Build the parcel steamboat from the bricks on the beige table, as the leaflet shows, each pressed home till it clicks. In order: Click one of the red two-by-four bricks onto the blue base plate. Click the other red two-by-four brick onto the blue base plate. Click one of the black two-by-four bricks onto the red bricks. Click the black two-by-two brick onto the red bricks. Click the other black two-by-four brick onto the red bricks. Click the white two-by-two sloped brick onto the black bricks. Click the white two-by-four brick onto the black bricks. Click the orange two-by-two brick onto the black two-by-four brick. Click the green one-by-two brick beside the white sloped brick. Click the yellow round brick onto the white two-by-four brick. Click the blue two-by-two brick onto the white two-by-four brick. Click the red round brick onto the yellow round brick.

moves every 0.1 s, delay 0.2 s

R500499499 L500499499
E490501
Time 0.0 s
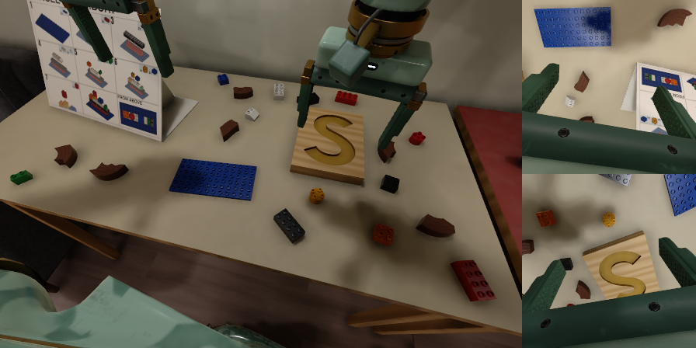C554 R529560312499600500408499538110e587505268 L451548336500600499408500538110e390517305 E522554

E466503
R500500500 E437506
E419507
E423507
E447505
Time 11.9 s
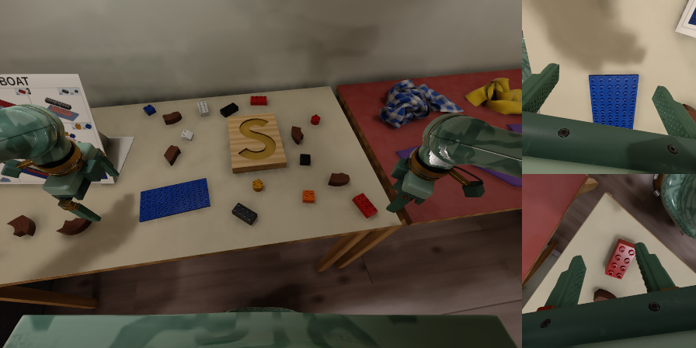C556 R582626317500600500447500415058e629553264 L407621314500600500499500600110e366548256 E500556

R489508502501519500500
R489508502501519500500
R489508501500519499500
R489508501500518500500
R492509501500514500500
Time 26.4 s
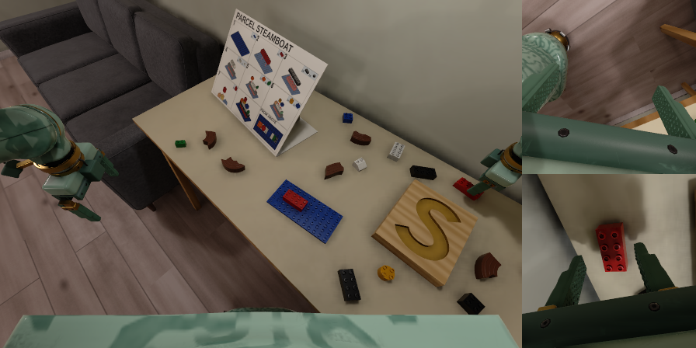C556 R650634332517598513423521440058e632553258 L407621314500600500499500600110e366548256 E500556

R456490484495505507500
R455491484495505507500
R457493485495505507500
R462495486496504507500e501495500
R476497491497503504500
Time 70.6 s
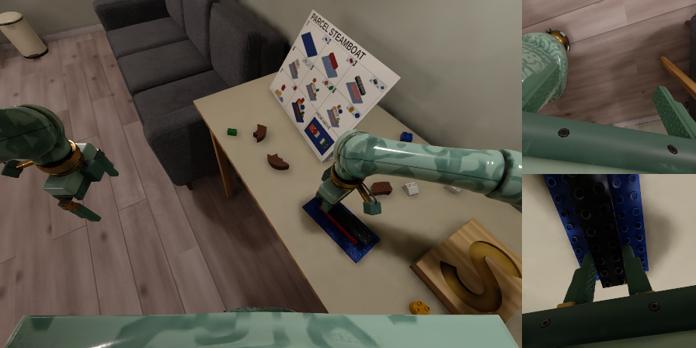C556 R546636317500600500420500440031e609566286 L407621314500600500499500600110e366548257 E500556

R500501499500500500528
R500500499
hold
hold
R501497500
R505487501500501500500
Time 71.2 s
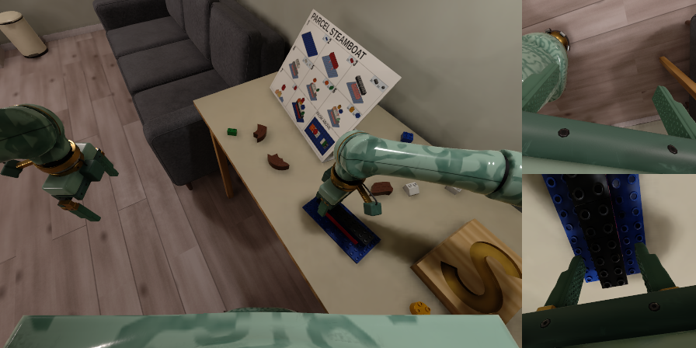C556 R545636316500600500420500440059e609566285 L407621314500600500499500600110e366548256 E500556

R512476503500503500500
R528478507500505500500
R544488511500508500500
R552496512499509500500
R554499513500510500500
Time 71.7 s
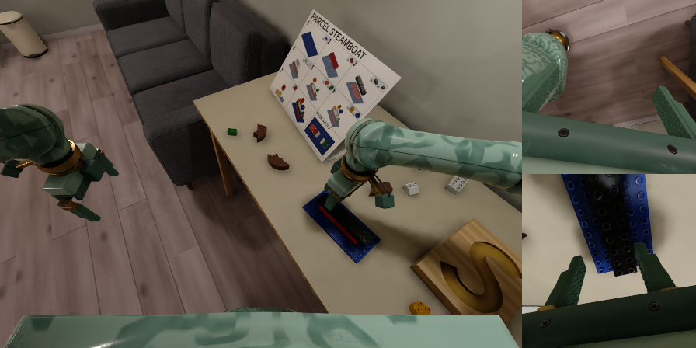C556 R552629318500600500418500443059e614561283 L407621314500600500499500600110e366548256 E500556

R553501512500510500500
R553503512500509500500
R553505512500509499500
R553507513500510499500
R551508512500509499500
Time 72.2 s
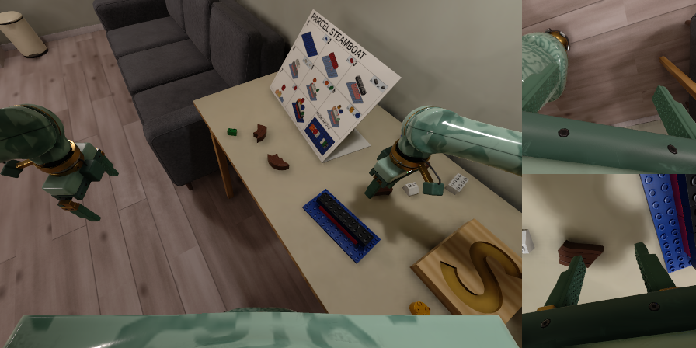C556 R579629325499600500409499458059e625556271 L407621314500600500499500600110e366548256 E500556

R548509512501509500500
R538511509501507500500
R526511506501505499500
R512507503
hold
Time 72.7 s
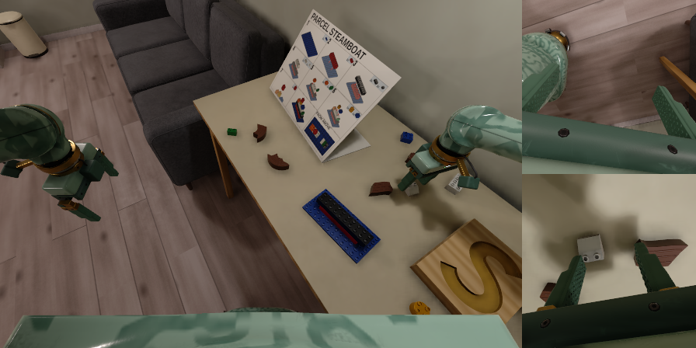C556 R605633331499600500404499473059e628556266 L407621314500600500499500600110e366548256 E500556

R500500500500500500500
hold
hold
R502507503
R505515506
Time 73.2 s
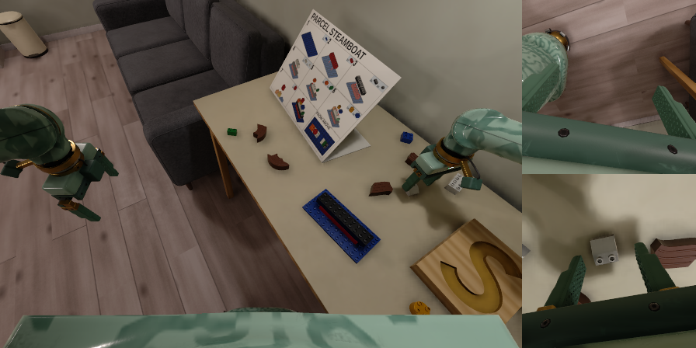C556 R608635332500600500403500475059e628556266 L407621314500600500499500600110e366548256 E500556

R505517505
R502514502
R501508500
hold
hold
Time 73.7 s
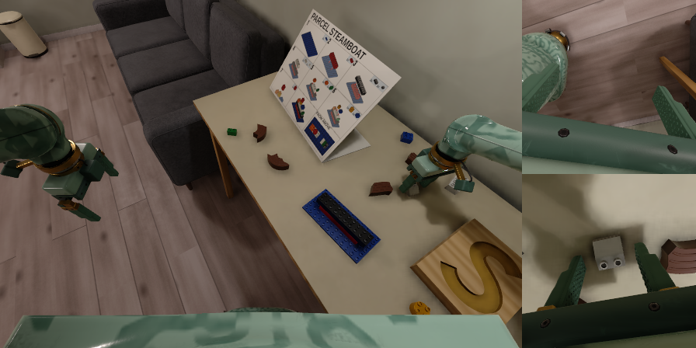C556 R610642334500600500403500475059e625560269 L407621314500600500499500600110e366548256 E500556

R499500500500499500460
R499500500500499500460
R500499500500500500460
hold
hold
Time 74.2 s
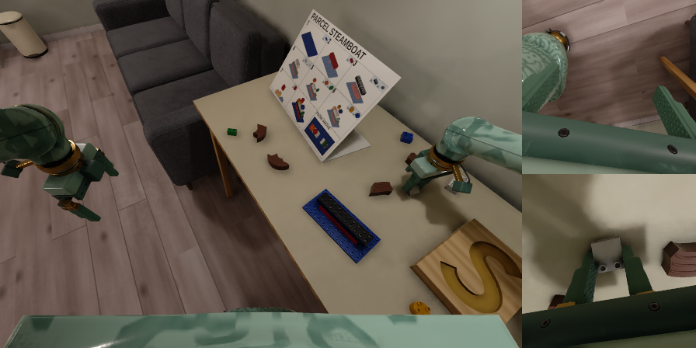C556 R610643334500600500403500474031e625560269 L407621314500600500499500600110e366548256 E500556

R500500499
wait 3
R498484499
R495470497500499500500
R482467489500496500500
R467473480500493500500
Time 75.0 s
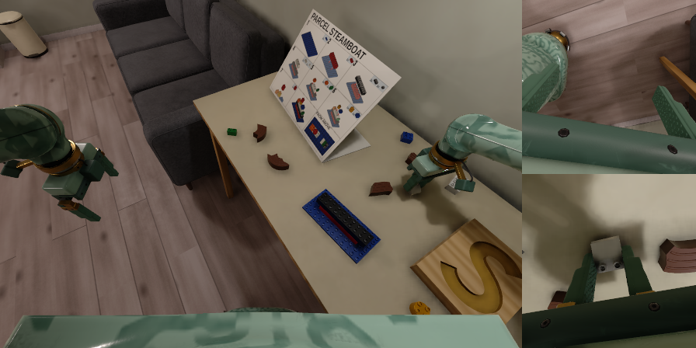C556 R609638334500600500403500474031e626559268 L407621314500600500499500600110e366548256 E500556

R458481474499491500500
R455487472499491500500
R453491472499490501500
R453492472499490501500
R452494471499490501500
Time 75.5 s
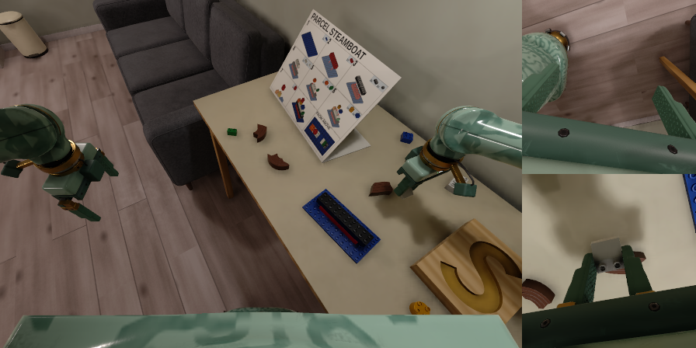C556 R590627323501600501408501461031e629554264 L407621314500600500499500600110e366548256 E500556

R452496471500490500500e493503512
R453498471500490500500
R456500473499491501500
R465504478499492501500
R476507485500495500500
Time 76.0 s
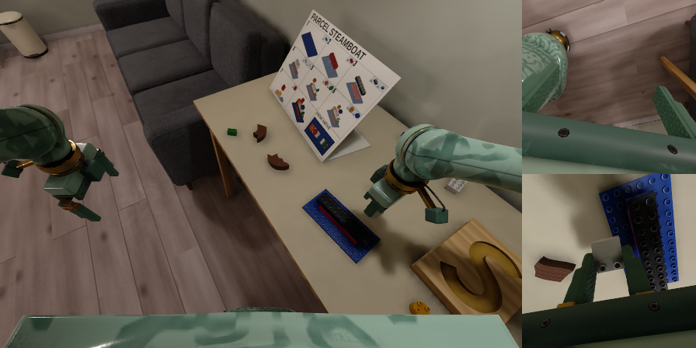C556 R566625308501600501416501445031e627556269 L407621314500600500499500600110e366548257 E500556

R488505492500497500500
R496502497
hold
hold
R500503500500501500500
R500506500
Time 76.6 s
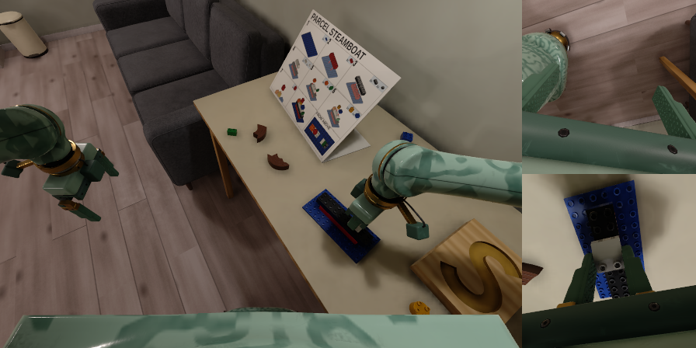C556 R557628302500600500420500440031e622560274 L407621314500600500499500600110e366548256 E500556

R500506500
R500504500
hold
R500500499
hold
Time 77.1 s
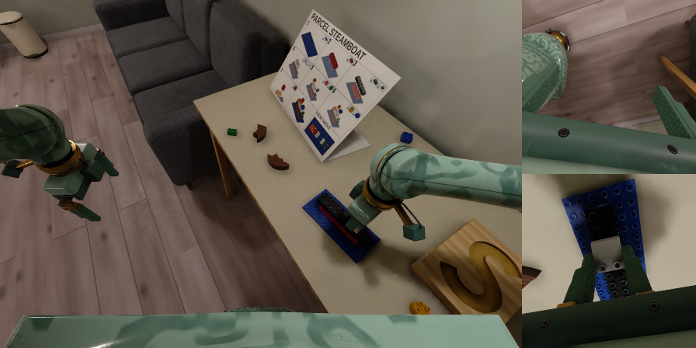C556 R557630302500600500420500440031e622561273 L407621314500600500499500600110e366548256 E500556

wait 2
R500501500
R500502500
R500503499
R500505499
R500506499
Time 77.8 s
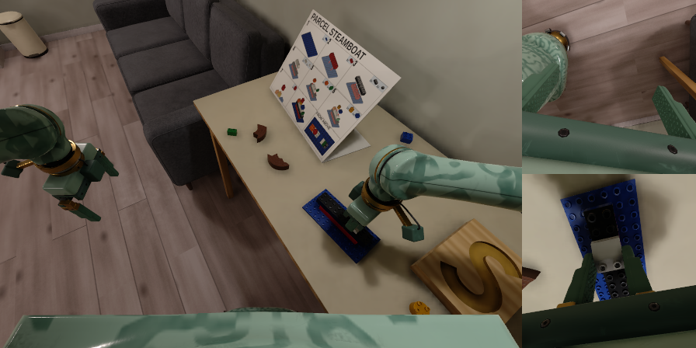C556 R557631302500600500420500440031e622561273 L407621314500600500499500600110e366548256 E500556

R500508499
R500509499
hold
hold
hold
R500504499
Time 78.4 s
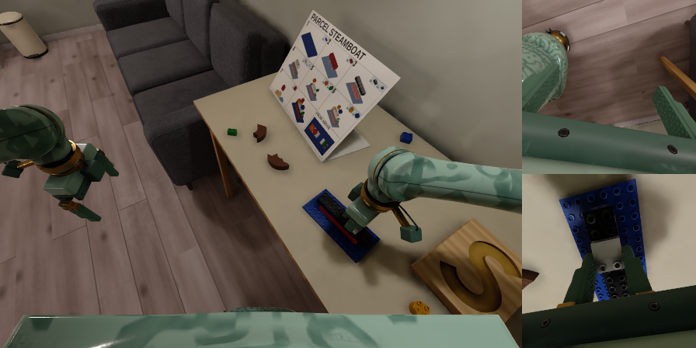C556 R557632303500600500420500440031e622562274 L407621314500600500499500600110e366549257 E500556

R500501499499500500527
R500500499
hold
hold
R501497500
R505485503500502500500
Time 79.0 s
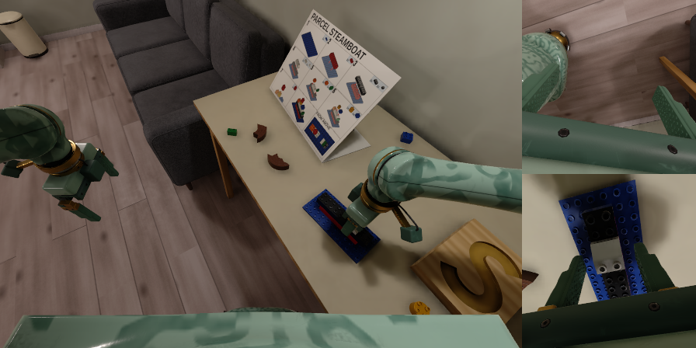C556 R557632302500600499420500440058e621562273 L407621314500600500499500600110e366548256 E500556

R511475506500505500500
R525478513500512500500
R538488520500517500500
R544494524500519500500
R545497525500520500500
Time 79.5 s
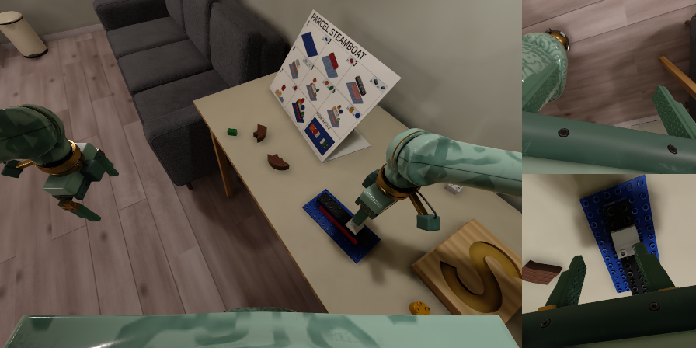C556 R565624306500600499413500450058e625557271 L407621314500600500499500600110e366548257 E500556

R545499524501520499500
R544501524501520499500
R543502523500519499500
R538503520500517500500
R523502512501510500500
